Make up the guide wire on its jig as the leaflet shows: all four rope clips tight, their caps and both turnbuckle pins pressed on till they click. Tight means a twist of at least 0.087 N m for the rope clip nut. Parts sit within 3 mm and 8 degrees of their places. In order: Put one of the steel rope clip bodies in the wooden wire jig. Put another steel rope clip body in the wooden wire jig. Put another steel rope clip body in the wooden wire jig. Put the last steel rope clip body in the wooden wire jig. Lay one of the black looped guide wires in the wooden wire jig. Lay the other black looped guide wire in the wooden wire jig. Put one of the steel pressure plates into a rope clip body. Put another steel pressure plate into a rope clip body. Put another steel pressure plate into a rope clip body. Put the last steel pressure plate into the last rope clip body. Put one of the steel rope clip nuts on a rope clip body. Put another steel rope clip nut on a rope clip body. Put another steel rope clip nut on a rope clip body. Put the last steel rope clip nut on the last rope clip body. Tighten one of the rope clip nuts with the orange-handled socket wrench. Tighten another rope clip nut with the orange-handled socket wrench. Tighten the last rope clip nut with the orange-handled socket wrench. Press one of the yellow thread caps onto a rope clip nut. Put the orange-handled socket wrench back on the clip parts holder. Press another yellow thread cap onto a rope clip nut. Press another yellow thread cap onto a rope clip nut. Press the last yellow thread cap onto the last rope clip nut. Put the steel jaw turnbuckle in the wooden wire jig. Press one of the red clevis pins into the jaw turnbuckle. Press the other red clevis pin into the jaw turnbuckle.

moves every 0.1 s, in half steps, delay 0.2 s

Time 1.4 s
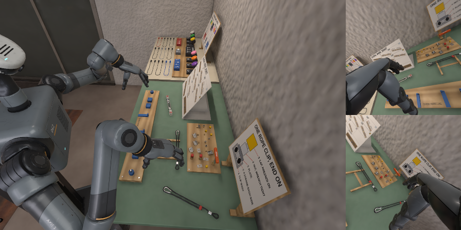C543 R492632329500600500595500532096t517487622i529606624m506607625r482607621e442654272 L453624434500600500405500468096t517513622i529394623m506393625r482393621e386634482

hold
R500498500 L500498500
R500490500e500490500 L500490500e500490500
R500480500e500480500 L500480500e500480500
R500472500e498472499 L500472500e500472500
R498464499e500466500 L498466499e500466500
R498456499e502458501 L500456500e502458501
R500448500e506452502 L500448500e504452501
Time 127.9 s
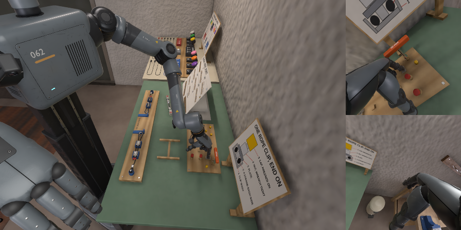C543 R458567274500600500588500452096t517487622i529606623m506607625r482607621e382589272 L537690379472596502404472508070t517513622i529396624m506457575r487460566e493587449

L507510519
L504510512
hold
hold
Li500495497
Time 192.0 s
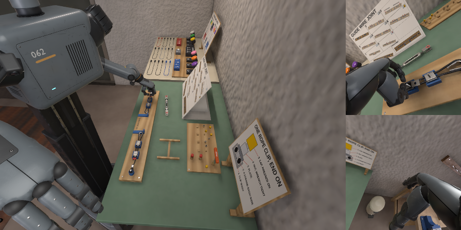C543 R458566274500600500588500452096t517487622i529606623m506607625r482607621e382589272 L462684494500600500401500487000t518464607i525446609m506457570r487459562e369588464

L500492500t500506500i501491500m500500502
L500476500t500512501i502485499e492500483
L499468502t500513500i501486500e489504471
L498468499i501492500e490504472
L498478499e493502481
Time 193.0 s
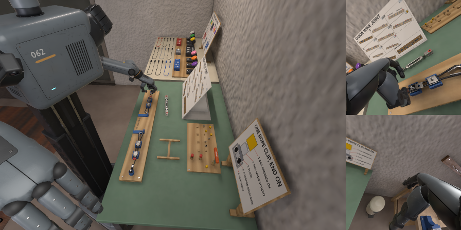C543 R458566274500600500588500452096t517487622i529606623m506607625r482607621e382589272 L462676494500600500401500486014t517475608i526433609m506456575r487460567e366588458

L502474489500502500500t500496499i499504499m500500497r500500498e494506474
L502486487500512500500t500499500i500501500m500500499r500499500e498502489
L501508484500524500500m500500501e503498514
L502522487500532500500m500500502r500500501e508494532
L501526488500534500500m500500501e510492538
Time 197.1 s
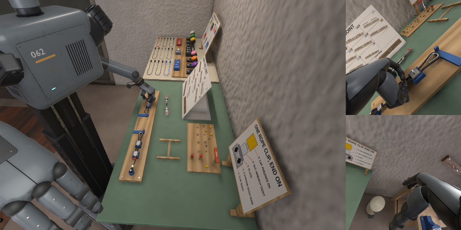C543 R458566274500600500588500452096t517487622i529606623m506607625r482607621e382589272 L461690487500600500402500520004t517470608i525442609m506456566r487459559e372590466

L500468510500480500500
L500470517500478500500m500499500
L500476524500480500500
L503490524500484500500
L502506516500486500500
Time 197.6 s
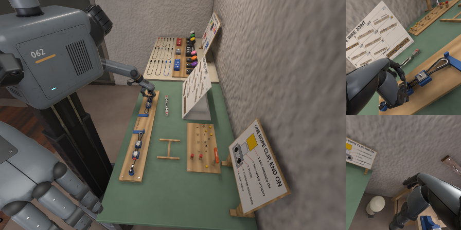C543 R458566273500600500588500452096t517487622i529606623m506607625r482607621e382589272 L462683490500600500400500505004t517469608i525442609m506456565r487458558e369591459

L501512506500490500500e503510492
hold
hold
hold
hold
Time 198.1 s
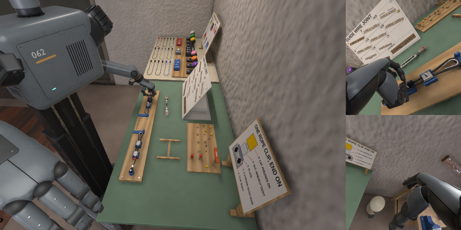C543 R458566274500600500588500452096t517487622i529606623m506607625r482607621e382589272 L462684492500600500400500496004t517469608i525442609m506455565r487458558e369593457

hold
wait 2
L502500501e499492512
Le499478530
Le497468544
Le499472540
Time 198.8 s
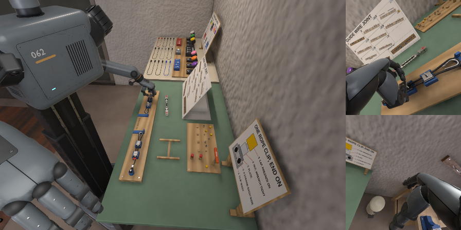C543 R458566273500600500588500452096t517487622i529606623m506607625r482607621e382589272 L462684492500600500400500496004t517469608i525442609m506455565r487458558e369591460

L499500502504498501500e497486515
L503500499511494498500e496512473
L504502498516490498500
L502502497518490498500e498532438
L501502498514492497500
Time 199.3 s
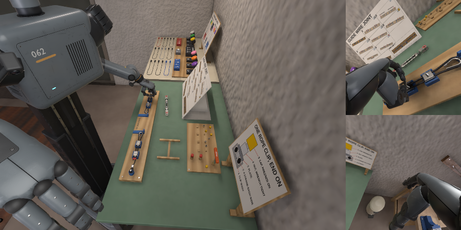C543 R458566274500600500588500452096t517487622i529606623m506607625r482607621e382589272 L462684493501600505400501493004t517469608i525442609m506455565r487458558e369588462

Le500508486
L501504503e499498504
L499504502502500501500e500496510
L500504500
hold
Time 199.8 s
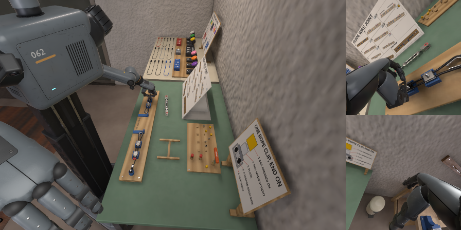C543 R458566274500600500588500452096t517487622i529606623m506607625r482607621e382589272 L463684493501599513401503488004t517469608i525442609m506455565r487458558e368593454

L500504500
hold
L502506501
L502508501
L500500500
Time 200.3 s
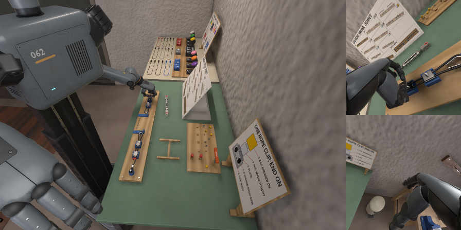C543 R458567273500600500588500452096t517487622i529606623m506607625r482607621e382589272 L463685493501599514401503488004t517469607i525442609m506455565r487458558e368593454

hold
L502498501
hold
hold
hold
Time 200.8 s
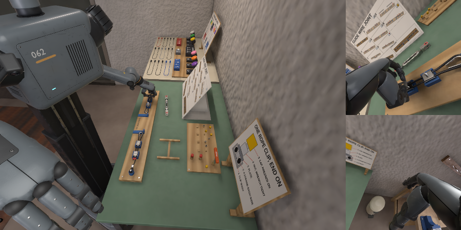C543 R458566274500600500588500452096t517487622i529606623m506607625r482607621e382589272 L463685493501599514401503488004t517469608i525442609m506455565r487458558e368593454

hold
L502502501e500496510
L503502499e501496513
L503504499e502498511
L503504502
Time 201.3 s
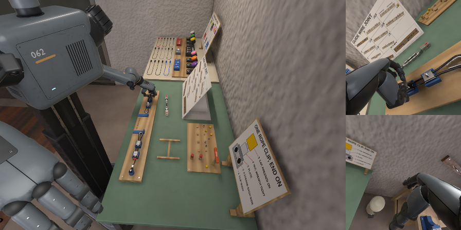C543 R458567273500600500588500452096t517487622i529606623m506607625r482607621e382589272 L463685493501599514401503488004t517469608i525442609m506455565r487458558e368592456

L502502504
L499502504
L498504503
L496504502
L494504501
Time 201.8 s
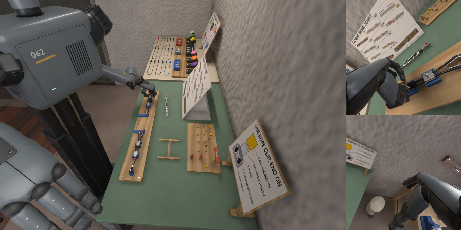C543 R458567273500600500588500452096t517487622i529606623m506607625r482607621e382589272 L463685493501599514401503488004t517470607i525443608m506455565r487458558e368592457

hold
L498502499
L499502497
L502502497
L504500498
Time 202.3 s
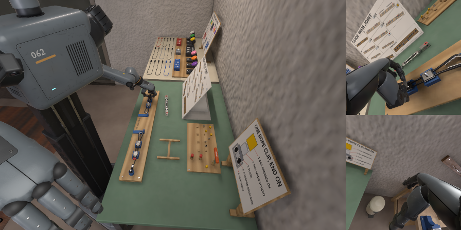C543 R458566274500600500588500452096t517487622i529606623m506607625r482607621e382589272 L462685493501599513401503488004t517469607i525442609m506455565r487458558e368592456

L504500501
hold
L502500504
L501500503
L499500502
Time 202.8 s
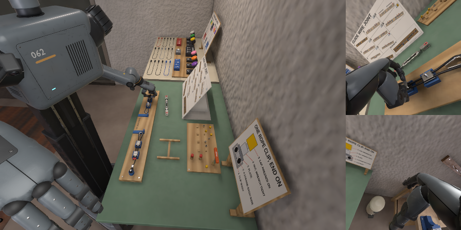C543 R458566274500600500588500452096t517487622i529606623m506607625r482607621e382589272 L463685493501599513401503488004t517469607i525442609m506455565r487458558e368592456

L497500501
hold
hold
hold
hold
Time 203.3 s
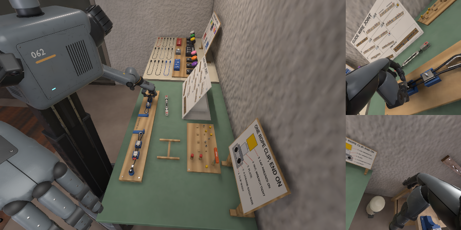C543 R458566274500600500588500452096t517487622i529606623m506607625r482607621e382589272 L463685493501599513401503488004t517469608i525442609m506455565r487458558e368592457

L498500499
L498502499
hold
L500504500
L500504500
L500504500
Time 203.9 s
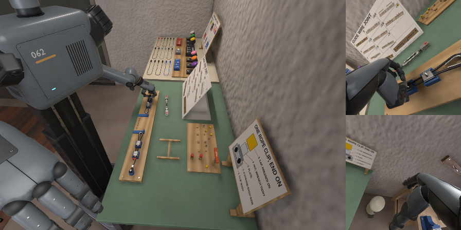C543 R458566274500600500588500452096t517487622i529606623m506607625r482607621e382589272 L463686493501599514401503488004t517469608i525442609m506455565r487458558e368592456

L500504500
L500506500
L500508500
L500508500
L500508500
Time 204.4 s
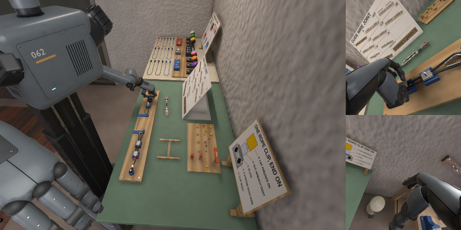C543 R458566274500600500588500452096t517487622i529606623m506607625r482607621e382589272 L463687493501599513401503488004t517469607i525442609m506455565r487458558e369592456

L500510500
L500510500
hold
L500500500t502495499i499505498
hold
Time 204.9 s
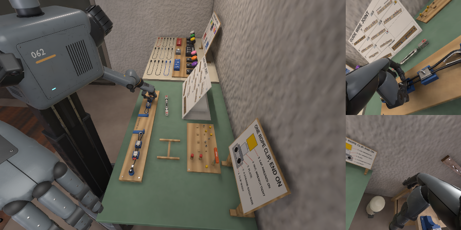C543 R458566274500600500588500452096t517487622i529606623m506607625r482607621e382589272 L463689493501599514401503488004t517469607i525442609m506455565r487458558e370594456

hold
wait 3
Lt502496499i500504498
Lt501499499i500501499
Lt500501500i500499500
hold
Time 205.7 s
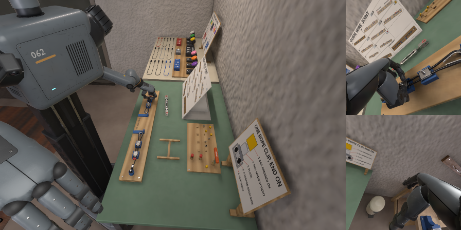C543 R458566274500600500588500452096t517487622i529606623m506607625r482607621e382589272 L463689493501599513401503488004t517469608i525443609m506455565r487458558e369594456

Lt500502500i500498500
Lt500504500i500497500
Li500496500
Lt500504500
Lt500503501
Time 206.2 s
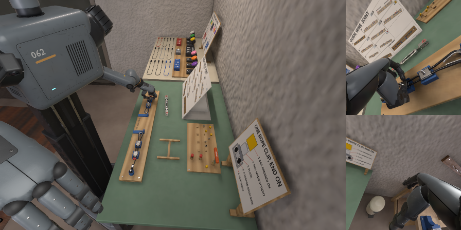C543 R458566274500600500588500452096t517487622i529606623m506607625r482607621e382589272 L463689493501599513401503488008t517472607i525440609m506455565r487458558e370594456

Lt500502501
Lt500498500i500499500m500501505r500501504
Lt500496500m500500506r500502506
Lm500500506r500502506
Lm500500505r500500505
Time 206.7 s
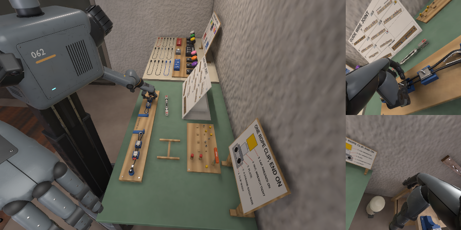C543 R458566274500600500588500452096t517487622i529606623m506607625r482607621e382589272 L463689493501599513401503488011t517474608i525437609m506456567r487459560e370594456

L502498501r500500503
L502498504t500498499
L501500506
L498500506
L497500505t500498499
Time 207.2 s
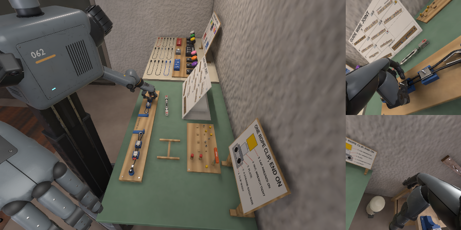C543 R458566274500600500588500452096t517487622i529606623m506607625r482607621e382589272 L463689493501599514401503488009t517472608i525437609m506456574r487460566e370594456

L494502501t500498499
L493502500t500499500m500500501
Lt500501500
L497500501t500501500
L497500501
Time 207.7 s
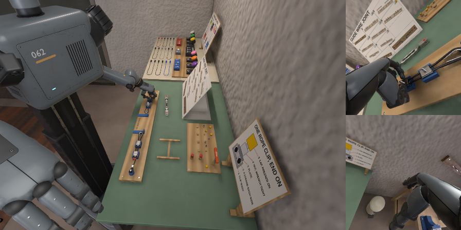C543 R458566274500600500588500452096t517487622i529606623m506607625r482607621e382589272 L461689494501599514401503488007t517470607i525437609m506456574r487460566e369593457

hold
hold
hold
L503482502
L505466503
L505464503
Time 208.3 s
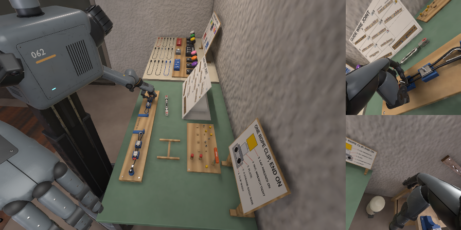C543 R458566274500600500588500452096t517487622i529606623m506607625r482607621e382589272 L461688494501599513401503488008t517471607i525437609m506456575r487460566e369592457

L502472504
L502482504r500500501
hold
hold
hold
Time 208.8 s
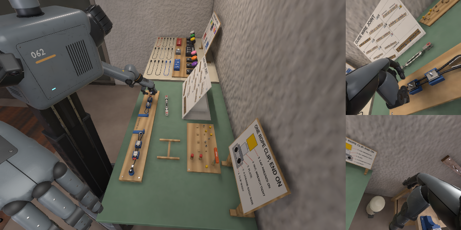C543 R458566274500600500588500452096t517487622i529606623m506607625r482607621e382589272 L462681495501599513401503488008t517471607i525437609m506456575r487460567e367589459

L504484493t500499500e495500489
L513468485498502499500e495504479
L534472460497504501500e503512485
L554488435497506501500e517528490
L567500422499508502500e526536498
L572506418497510501500
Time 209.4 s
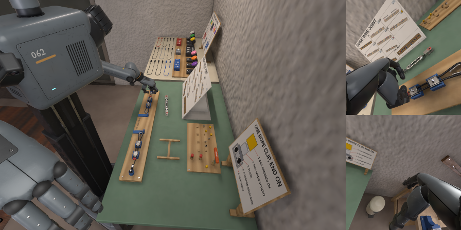C543 R458566274500600500588500452096t517487622i529606623m506607625r482607621e382589272 L467677489501599512401503490007t517470607i525437609m506456575r487460567e368591456

L575506418497510501500
L574508420497510501500e544548499
L574506420497510501500e551538528
L575506421496510499500e560532548
L579508423496510499500e571530555
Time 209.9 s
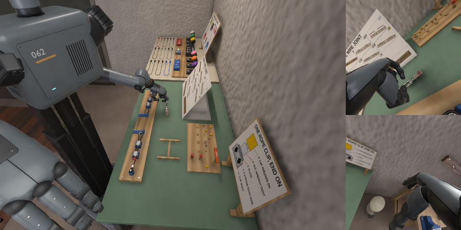C543 R458566273500600500588500452096t517487622i529606623m506607625r482607621e382589272 L486678467501599510400502499007t517470607i525437609m506456575r487460567e379603457

L581508427496508499500e579534544
L583508428497508501500
L583506428497510501500
L584506426496510499500
L584506429496510499500
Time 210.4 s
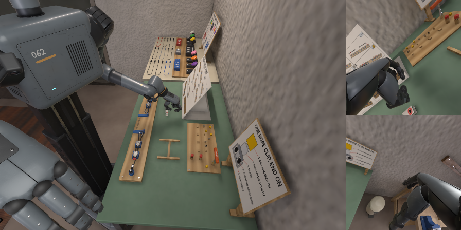C543 R458566274500600500588500452096t517487622i529606623m506607625r482607621e382589272 L508680446502600507400501507007t517470607i525437609m506456575r487460567e400614464

L586506433497510501500
L589506437497510501500
L590506438494510501500
L590506438496510499500
L586506440496508499500
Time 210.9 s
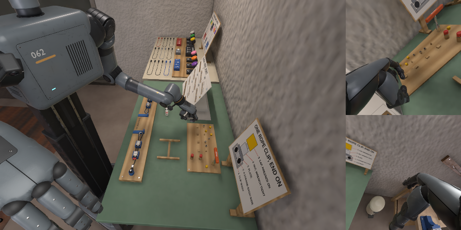C543 R458566274500600500588500452096t517487622i529606623m506607625r482607621e382589272 L531682427501600504401501517007t517470607i525437609m506456575r487460567e426622457

L579506445497508501500
L569508455498508499500
L558508464498506499500
L540510474
L526510484498502499500
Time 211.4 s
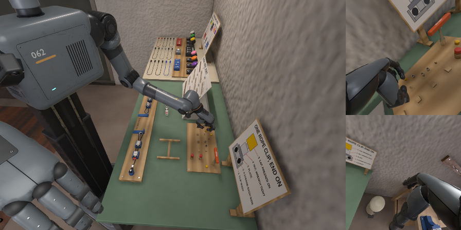C543 R459567273500600500588500452096t517487622i529606623m506607625r482607621e382589272 L552685413501600501403500524007t517470607i525437609m506456575r487460567e448622449

L511508491
hold
hold
hold
hold
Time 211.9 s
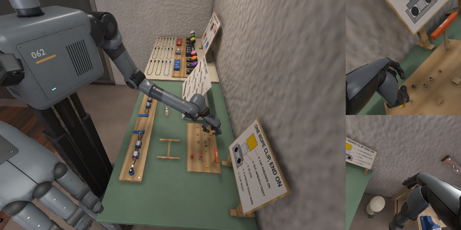C543 R458567274500600500588500452096t517487622i529606623m506607625r482607621e382589272 L557686409501600500403501526007t517470607i525437609m506456575r487460567e451621446

L499508497500498500500
L497518493
L497520491500496500500
L496520492500496500500
L496522495
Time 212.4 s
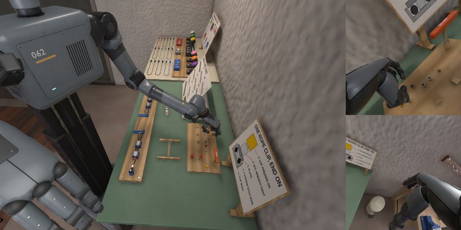C543 R458566274500600500588500452096t517487622i529606623m506607625r482607621e382589272 L557688409501600500403501525007t517470607i525437609m506456575r487460567e451622445

L498524499
L500522500
L500518500
L500514500
L500510500
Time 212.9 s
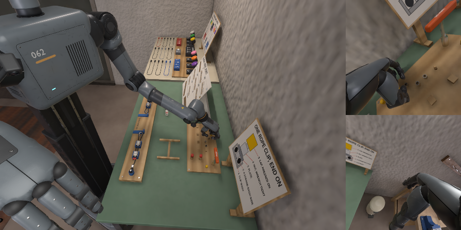C543 R458566274500600500588500452096t517487622i529606623m506607625r482607621e382589272 L556695408501600500403501523007t517470607i525437609m506456575r487460567e452622442

hold
hold
hold
Lt500496500i500505500
hold
Li500505500
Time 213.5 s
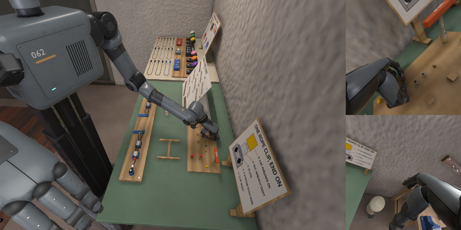C543 R458566274500600500588500452096t517487622i529606623m506607625r482607621e382589272 L557696408501600500403501523007t517470607i525437609m506456575r487460567e452622441

Lt500498500i500505500
Lt500498500i500505500
Lt500498500i500505500
Lt500501500i500501499
Lt501499499i500502498m500500499r500500498
